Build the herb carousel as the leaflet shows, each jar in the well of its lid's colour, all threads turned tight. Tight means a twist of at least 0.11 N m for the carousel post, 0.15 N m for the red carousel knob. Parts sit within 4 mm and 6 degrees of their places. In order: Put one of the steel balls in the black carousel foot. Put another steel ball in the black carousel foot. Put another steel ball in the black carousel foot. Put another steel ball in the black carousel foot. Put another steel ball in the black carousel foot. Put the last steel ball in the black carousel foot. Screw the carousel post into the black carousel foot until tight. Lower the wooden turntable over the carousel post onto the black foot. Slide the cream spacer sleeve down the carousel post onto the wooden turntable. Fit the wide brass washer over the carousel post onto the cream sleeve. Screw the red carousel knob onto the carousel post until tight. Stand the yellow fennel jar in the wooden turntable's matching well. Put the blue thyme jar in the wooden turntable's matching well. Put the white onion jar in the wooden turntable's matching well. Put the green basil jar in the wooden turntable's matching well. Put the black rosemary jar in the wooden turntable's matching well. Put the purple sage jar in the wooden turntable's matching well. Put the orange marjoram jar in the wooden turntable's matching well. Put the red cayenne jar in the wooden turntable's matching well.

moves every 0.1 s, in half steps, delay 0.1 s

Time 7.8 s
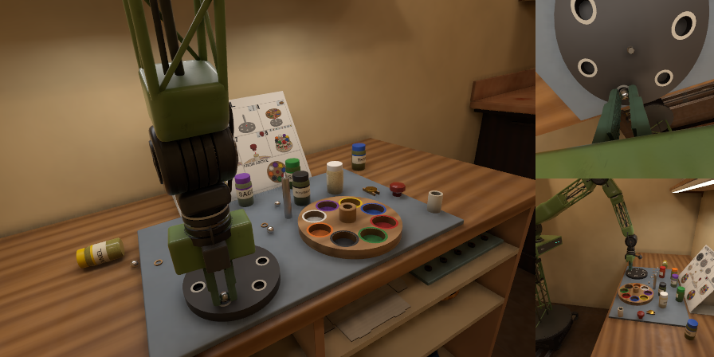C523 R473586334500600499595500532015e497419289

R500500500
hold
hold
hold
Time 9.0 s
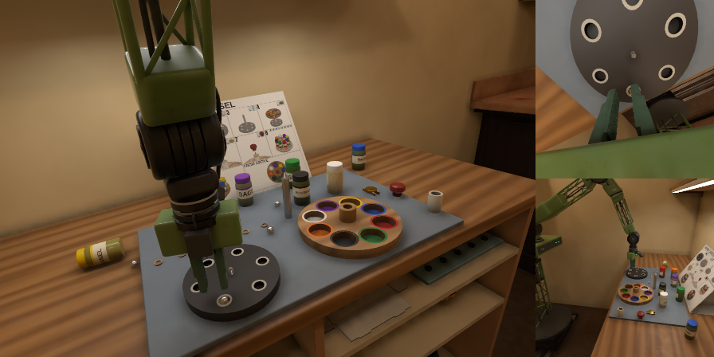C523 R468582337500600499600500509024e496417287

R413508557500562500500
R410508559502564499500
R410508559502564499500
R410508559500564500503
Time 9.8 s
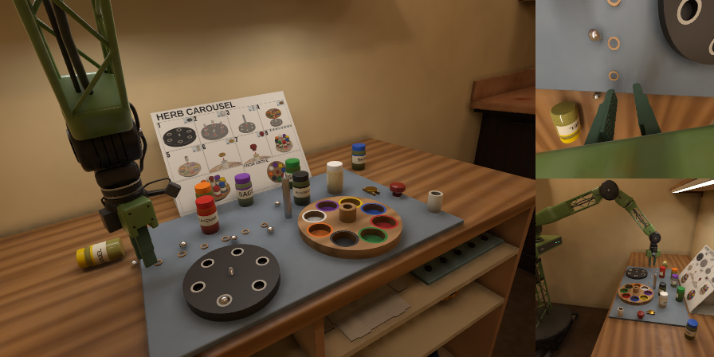C523 R430584362501600500566499425027e477441290

R447506536501540502500
R468502521501524502500
R485502509
R495502503500502500500
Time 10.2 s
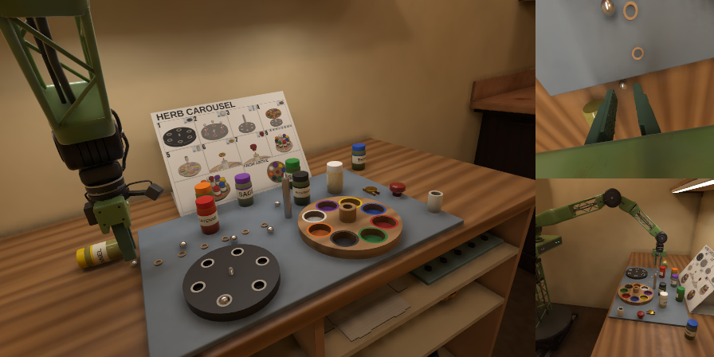C523 R419585368500600500544500410027e472453292

hold
hold
R501514502
R501530502
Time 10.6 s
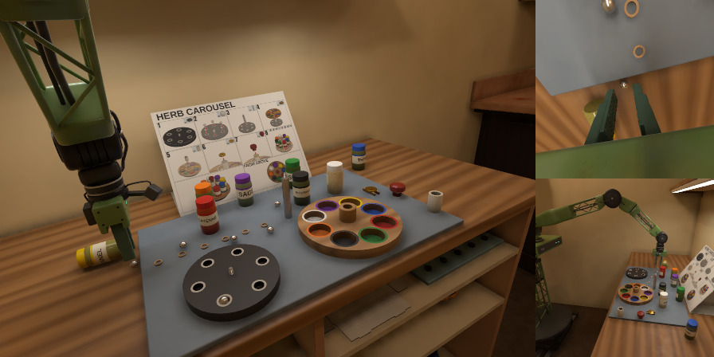C523 R419586368500600500544500410027e472454292

R501538502
R500534500
R500522500
R500508500
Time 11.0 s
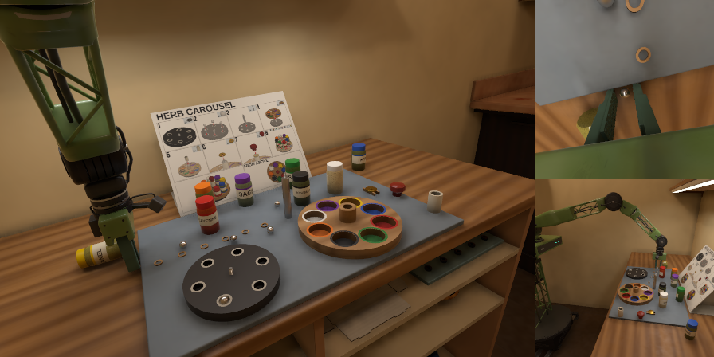C523 R419594369500600499544499410027e471460293

hold
hold
R500502500501500502485
hold
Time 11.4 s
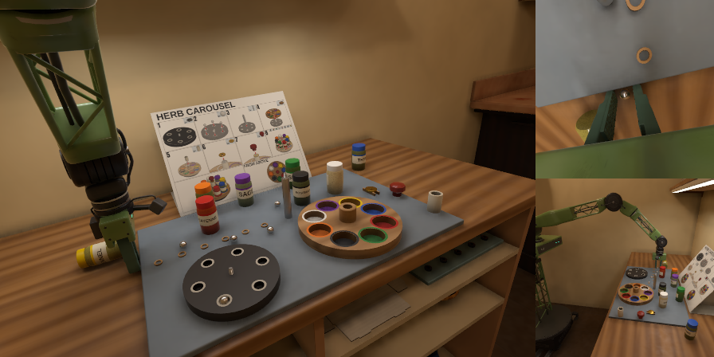C523 R419594369500600500544500410027e471459293

hold
hold
R500496500
R502484499
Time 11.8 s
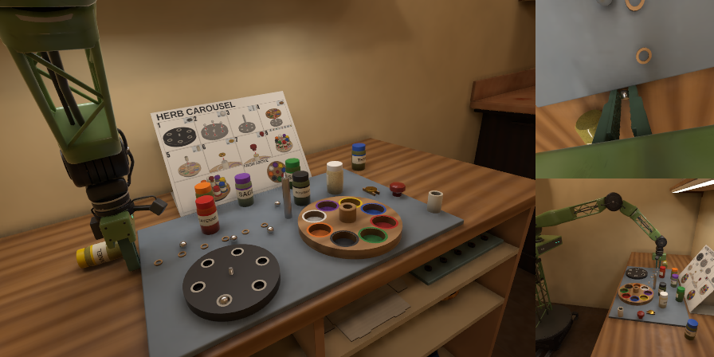C523 R419594369499600500544500410015e471459293

R507470496
R524458486
R543456471499500498500
R566466458
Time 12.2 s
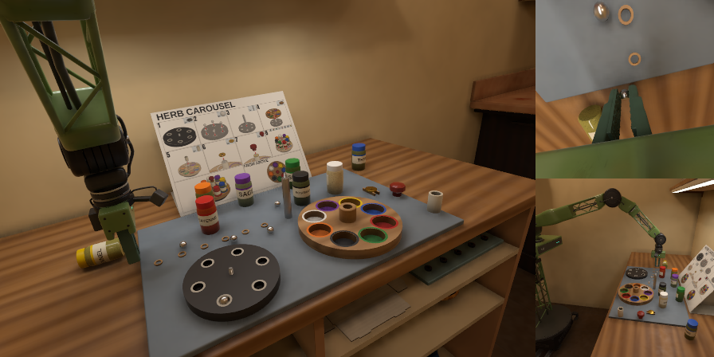C523 R423587367499600500544500410015e473453292

R580482447
R585492444
R585492444
R587492443500500500500
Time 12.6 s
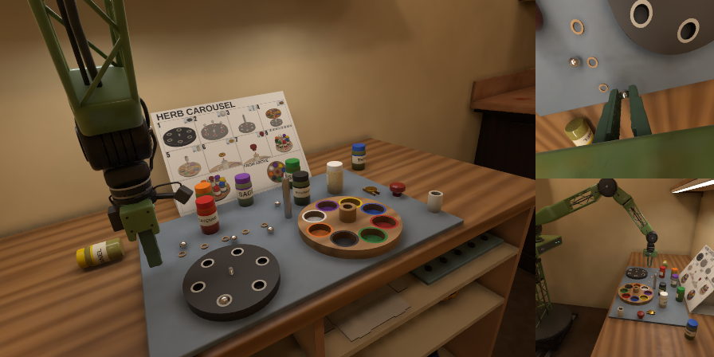C523 R440583356500600500544500410015e480436289

R585494444
R575498450
R562508460
R538518475
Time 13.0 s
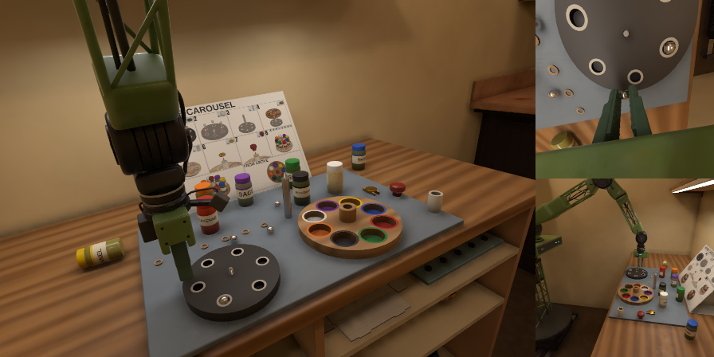C523 R457582344499600501544501410015e489424288

R516524488
R503520498
hold
R500498500
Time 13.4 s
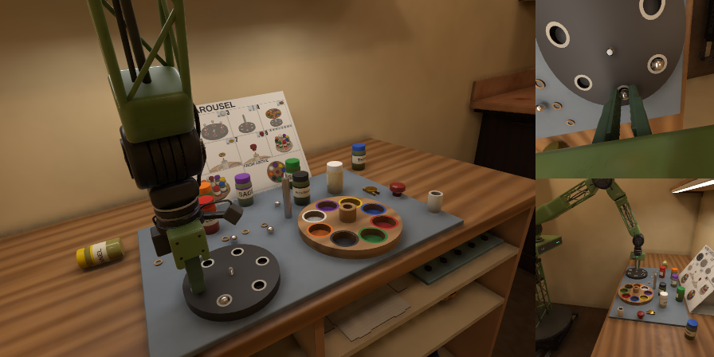C523 R461586342500600500544500410015e491424289

hold
R500500500500500500506
hold
hold
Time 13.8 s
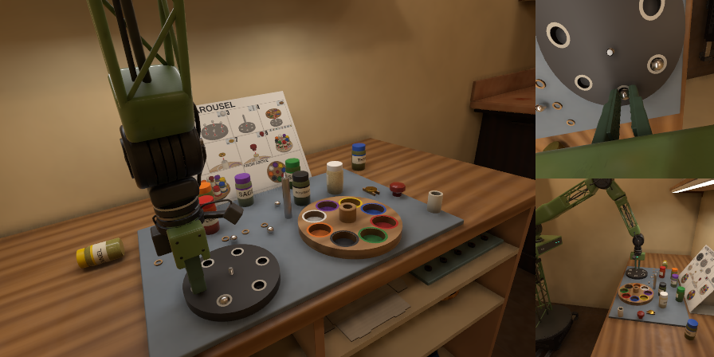C523 R461586342500600500544500410019e491424289

hold
hold
hold
R500486500
R500472500
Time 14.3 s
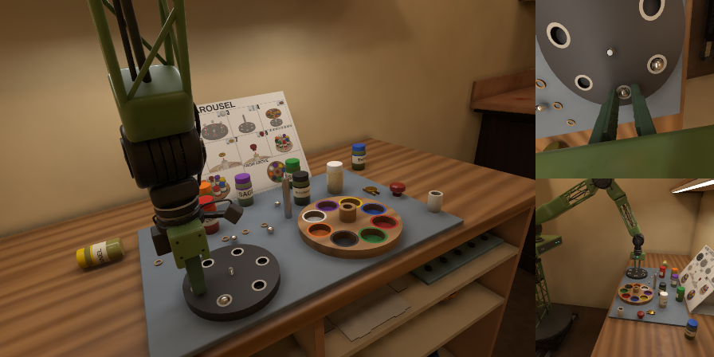C523 R461586342500600500544500410021e491424289

R500464500
R500468500
R500482500
R500492500
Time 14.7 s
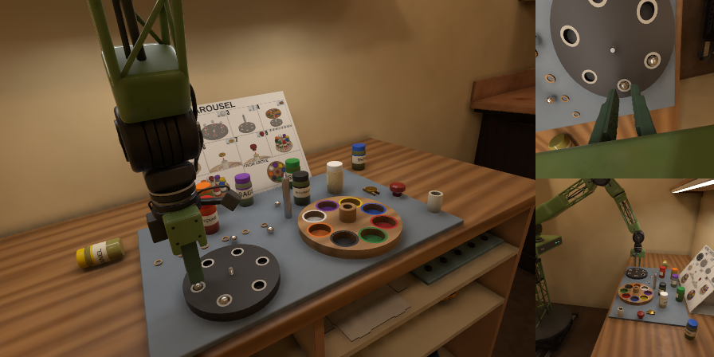C523 R461580342500600500544500410021e492419286

hold
hold
B500499500
B500493500
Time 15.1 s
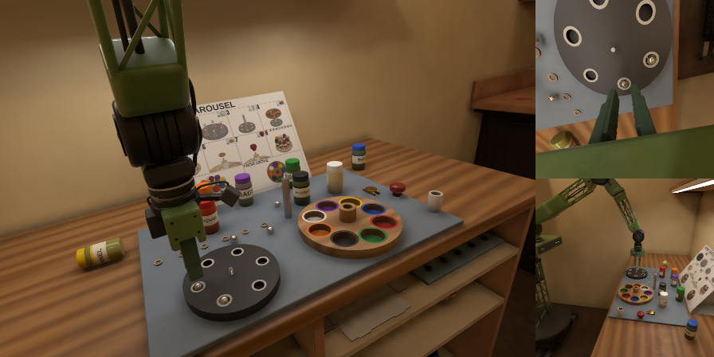C523 R461579342500600500544500410021e492419286

B500482500
B500468500
B500457501
B500448501
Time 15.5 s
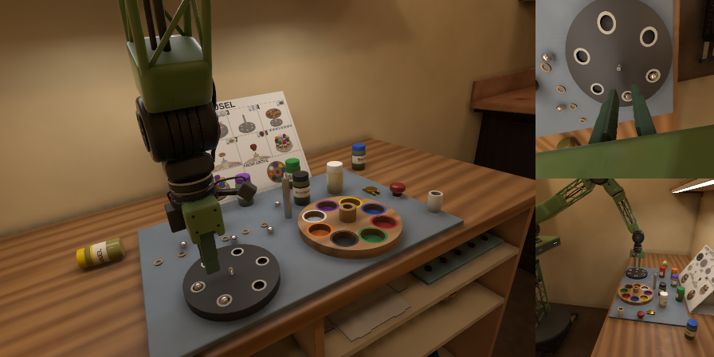C523 R469579346500600500544500410021e498419289

B500443501
B500442501
B500444501
B500448501
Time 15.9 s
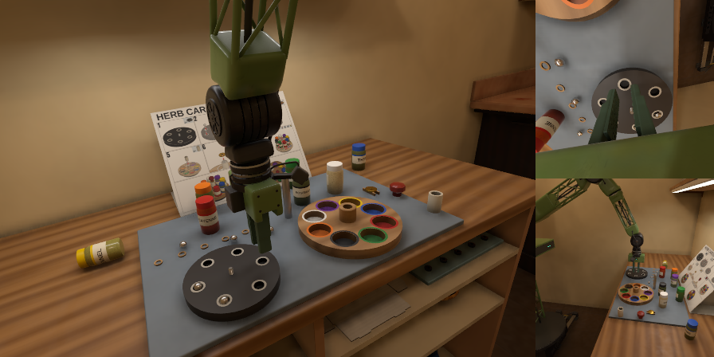C523 R491579357500600500544500410021e519419300

B499456501
B499466500
B500478500
hold
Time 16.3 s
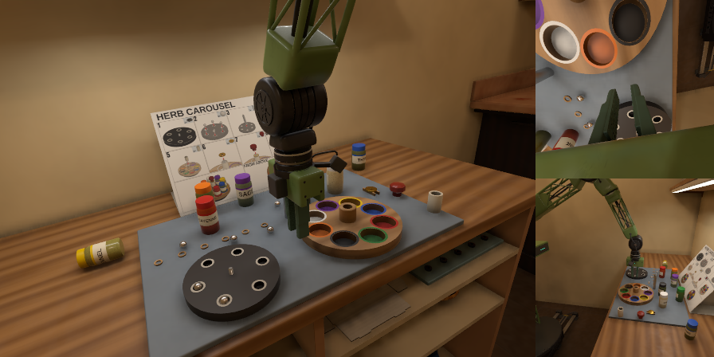C523 R507578364500600500545500411021e537419308

hold
hold
hold
hold
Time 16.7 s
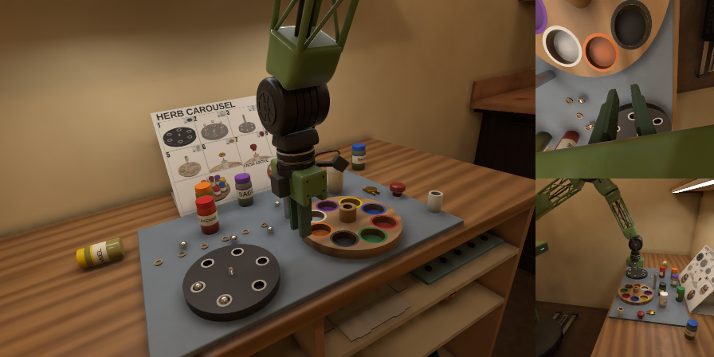C523 R507579364500600500545500411021e538419309

hold
hold
R486500504500492500500
R469502507500484500500
R440506513500470500500
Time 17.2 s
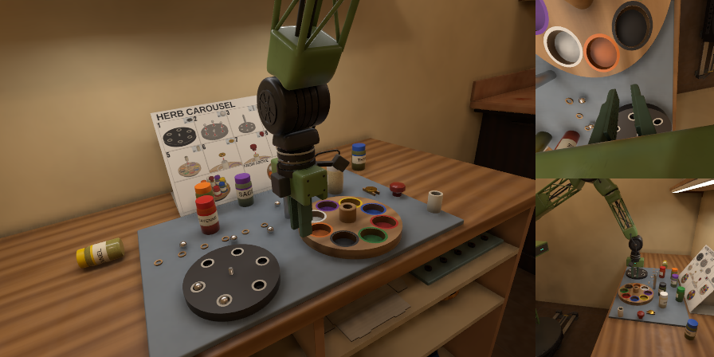C523 R506578365500600500547500412021e538419309

R416506516500456500503
R399508521500446500500
R392508523500442500500
R391508524500442500500
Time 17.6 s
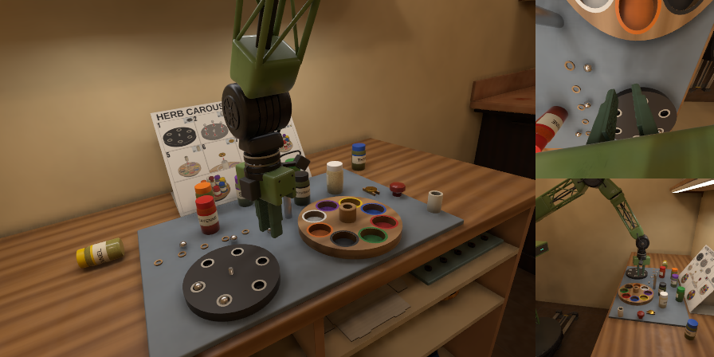C523 R489580368500600500571500430024e529426307

R391508524500442500503
R391508524501442502500
R391506524501444502500
R397506523501446502500
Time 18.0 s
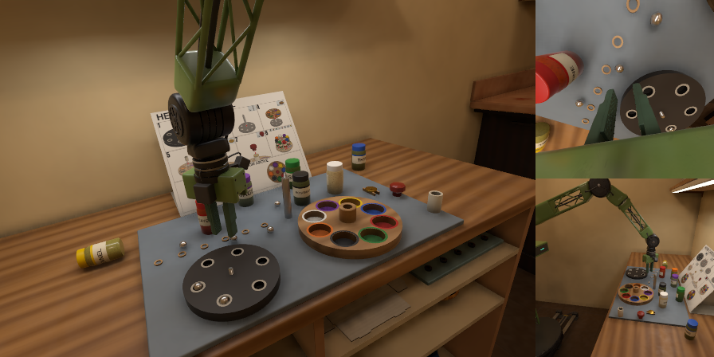C523 R466581373500600500594500467027e516439306

R406508522500450500500
R430506516500464500500
R457504510501478502500
R481500504501490502500
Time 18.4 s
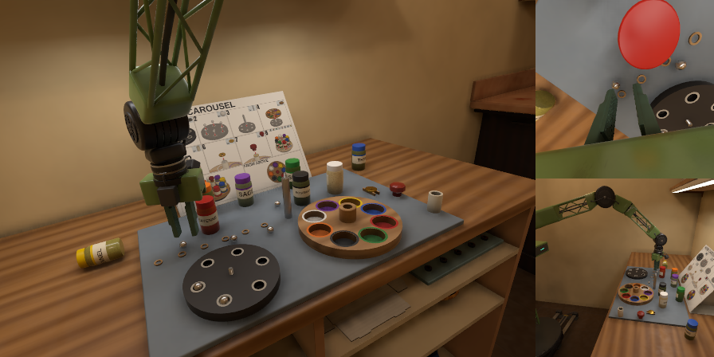C523 R445583377501600499600499503027e506454305

hold
hold
hold
R502516499
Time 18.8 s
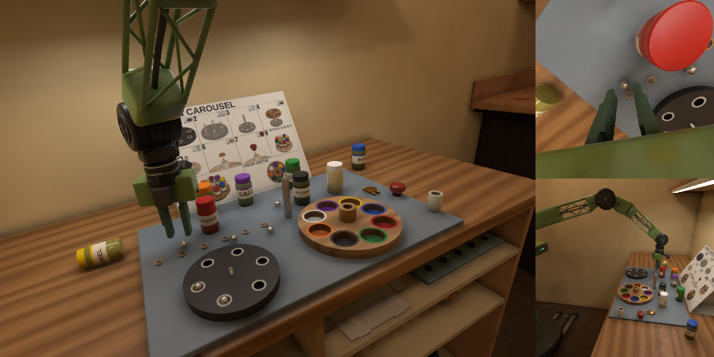C523 R443583378500600500600500506027e505455305

R502532499
R502540499
R500534500
R500520500
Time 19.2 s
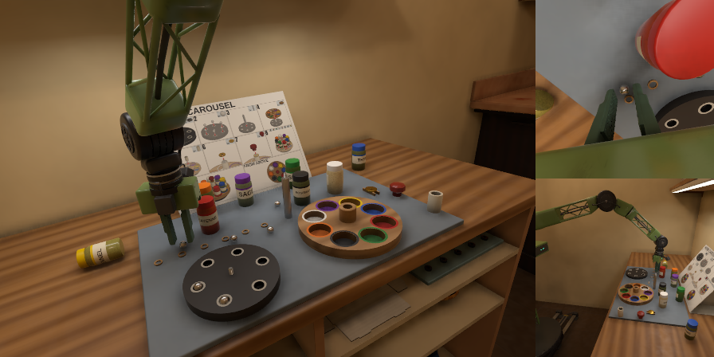C523 R444589378500600500600500506027e504459306

hold
hold
hold
hold
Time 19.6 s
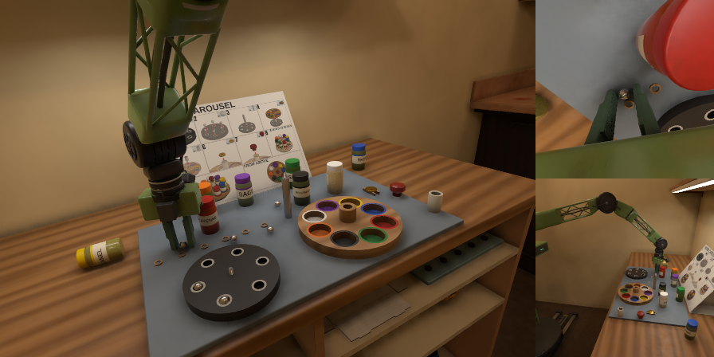C523 R444590378500600500600500506027e504460306

R500500500501498502485
hold
R500500500500500500500
hold
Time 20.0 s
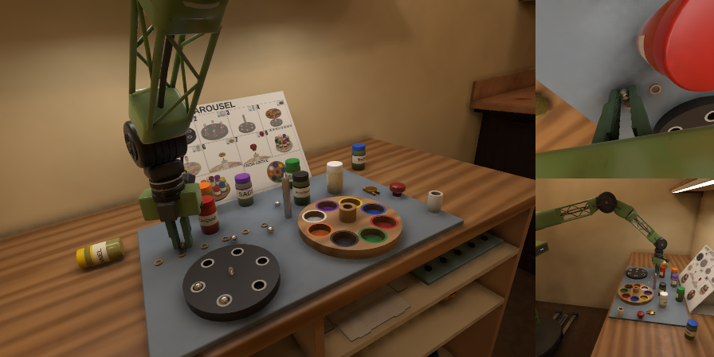C523 R444591378499600500600501507015e504459306

R501494497
R502480496
R514470485
R532470464
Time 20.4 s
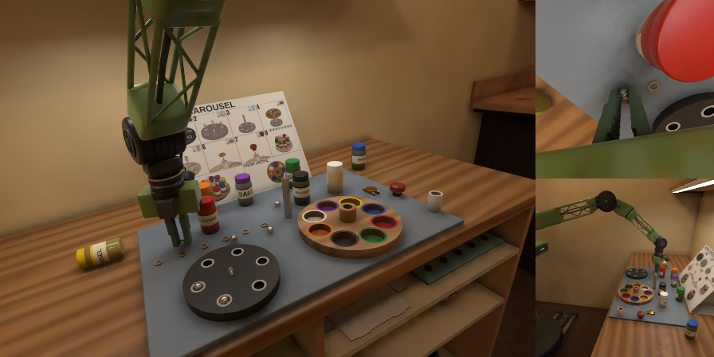C523 R444588377500600500600500506015e505458306

R549474445
R557478433
R557486433
R551496441
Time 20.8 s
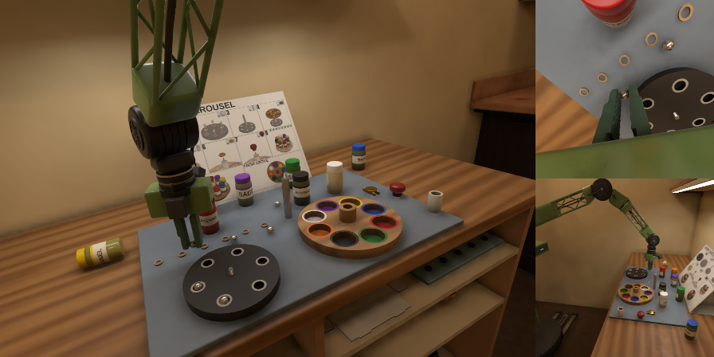C523 R455583365499600500600501506015e508442301

R537508457
R519522477
R508522493
R502512499
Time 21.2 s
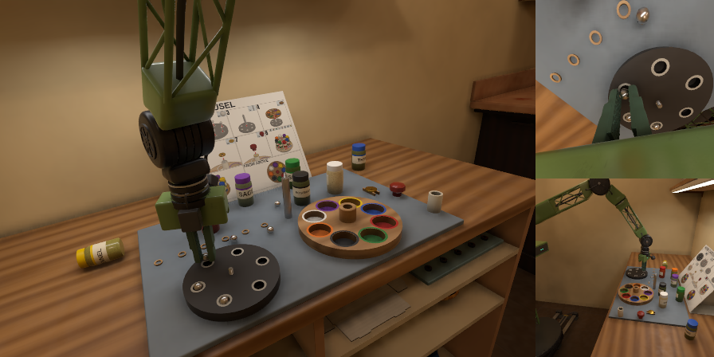C523 R461585357500600500600500506015e511434299

hold
hold
hold
hold
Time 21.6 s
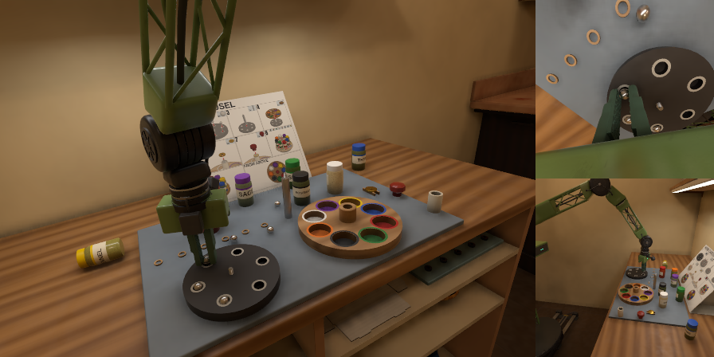C523 R462586357500600500600500506015e510435299

R500500500500500500506
hold
hold
hold
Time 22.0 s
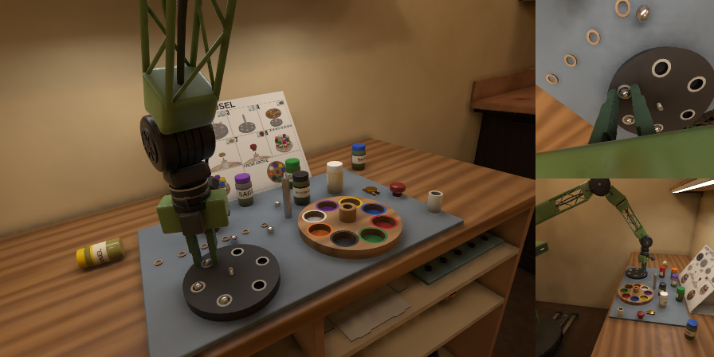C523 R462586357500600500600500506021e510435299

hold
hold
R501488502500494500500
R503478505500486500503
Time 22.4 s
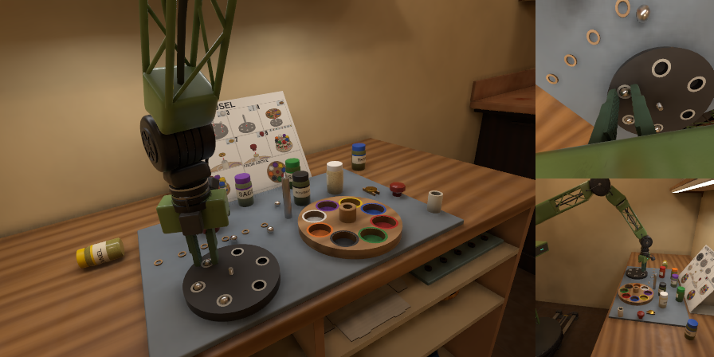C523 R462586357500600500600500507021e510435299

R511476522500476500503
R518484541500468500500
R524494556500464500500
R526500562500464500503
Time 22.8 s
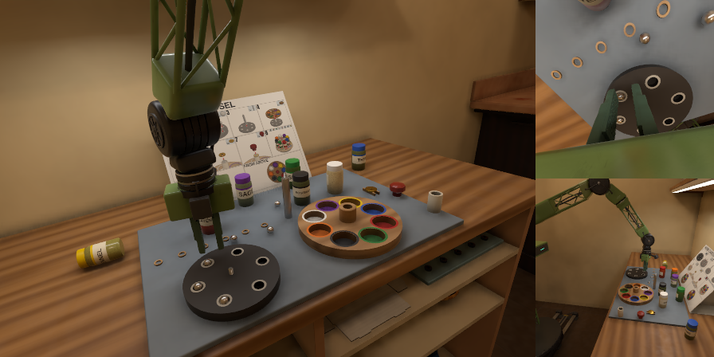C523 R464582363500600500596500526024e513434301

R528504562500464500500
R527506561500466500500
R522504548502474499500
R513502534502482499500
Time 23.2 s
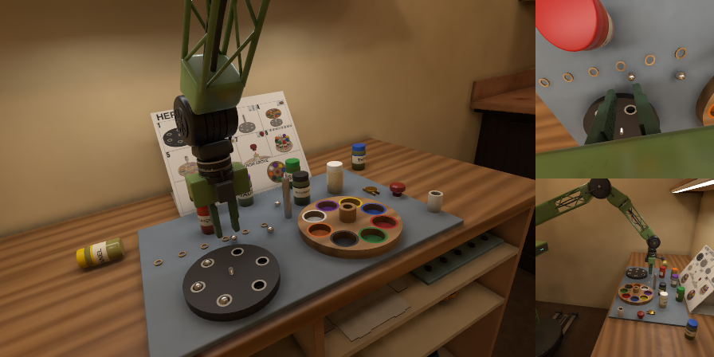C523 R470582376500600500586500550027e518439308

R507500515
hold
hold
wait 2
R500516500
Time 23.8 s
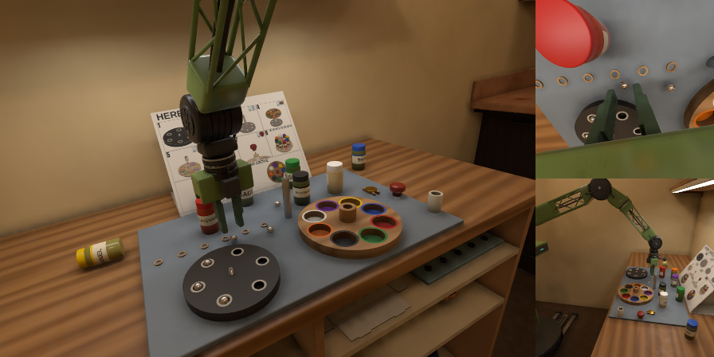C523 R471583379500600500584500555027e520441310

R499532498
R499540498
R499534498
R500520500
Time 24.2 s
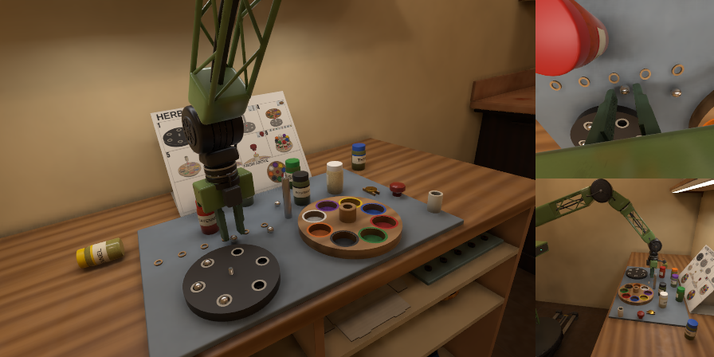C523 R471588379500600500584500555027e519445311

hold
hold
hold
R500500500500498500485
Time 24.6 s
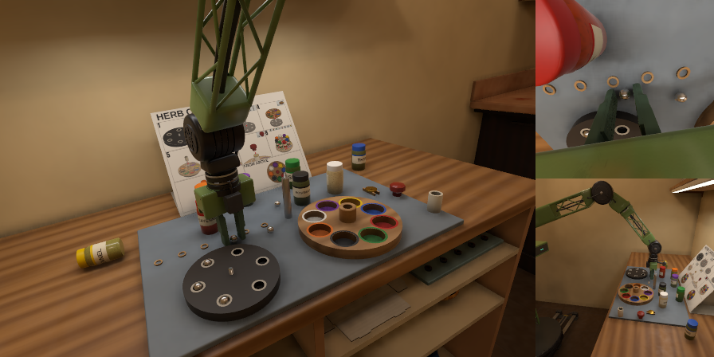C523 R471591379500600500584500555027e519446312

hold
hold
hold
R500498500
